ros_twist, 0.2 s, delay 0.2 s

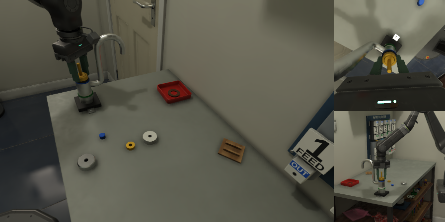R 559 60 123, 0 0 -100, -93 -37 0, 37. Base. Camera 324 -521 481, 58 48 -66, 68 -73 7

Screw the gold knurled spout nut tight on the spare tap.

twist: {linear: {x: -0.001, y: -0.004, z: 0.000}, angular: {x: 0.00, y: 0.00, z: 0.21}}
gripper: {position: 0.052}
cmd_vel: {linear: {x: 0.000, y: 0.000}, angular: {z: 0.00}}
